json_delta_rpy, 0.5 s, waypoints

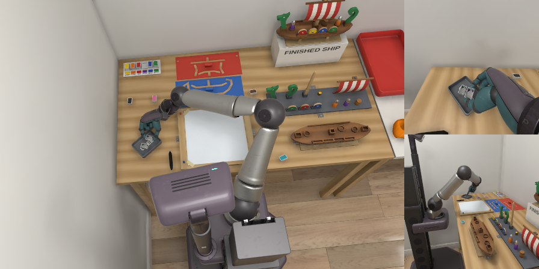R 389 330 53, -48 18 -86, 36 93 0, 14, tips 15 27 124, 15 67 125, 6 45 62, -10 42 56, -22 42 51. Base. Camera -203 138 1283, 42 -2 -91, -11 -99 -3

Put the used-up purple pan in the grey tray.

{"arm": {"position": {"x": 0.9, "y": 0.2, "z": -27.7}, "rotation": {"roll": 0.0, "pitch": 0.1, "yaw": 0.5}, "grip": 0.00, "thumb": {"thumb_x": 0.9, "thumb_y": 10.9, "thumb_z": -2.3}, "index": {"index_x": 1.5, "index_y": -10.3, "index_z": -2.5}, "middle": {"middle_x": 0.0, "middle_y": -0.8, "middle_z": 0.6}, "ring": {"ring_x": -0.5, "ring_y": -0.5, "ring_z": 0.6}, "little": {"little_x": 0.6, "little_y": -0.4, "little_z": 0.3}}, "base": {"forward": -0.1, "left": 0.0, "turn_left": 0.0}}
